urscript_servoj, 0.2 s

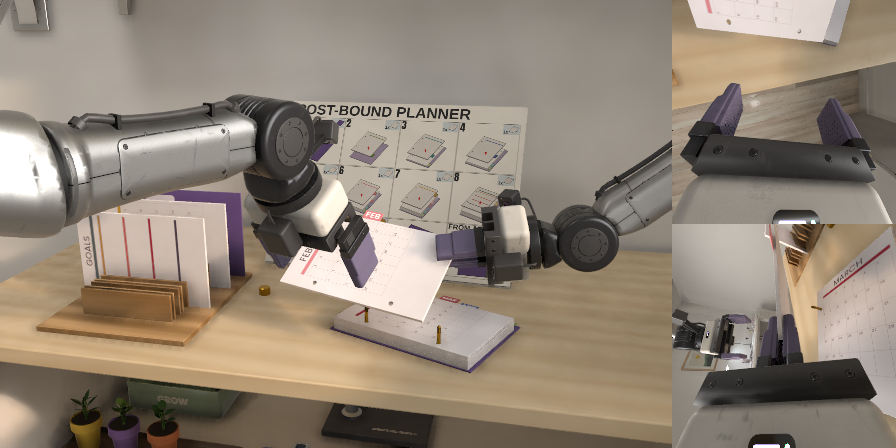R joints -12 54 -65 106 14 31 57, 161 -144 881, 39 91 -14, 42 -30 -86, 4. L joints -44 27 -50 136 -21 -57 4, 60 45 926, 34 -40 -85, -77 -64 0, 94. Torso joints 593. Base. Camera -636 216 1184, 92 -25 -29, -26 -96 -1
servoj([-0.2055, 0.9419, -1.1358, 1.8429, 0.2473, 0.5333, 1.0009]) # right
rq_move(245) # right
servoj([-0.7669, 0.4681, -0.8781, 2.3742, -0.3711, -0.9948, 0.0664]) # left
rq_move(0) # left
set_torso([0.593])
set_base([0.000, 0.000, 0.0000])

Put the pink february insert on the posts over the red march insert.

servoj([-0.2028, 0.9587, -1.1699, 1.7554, 0.2945, 0.6821, 1.1206]) # right
rq_move(255) # right
servoj([-0.7675, 0.4683, -0.8779, 2.3743, -0.3721, -0.9947, 0.0666]) # left
set_base([0.000, 0.000, -0.0001])
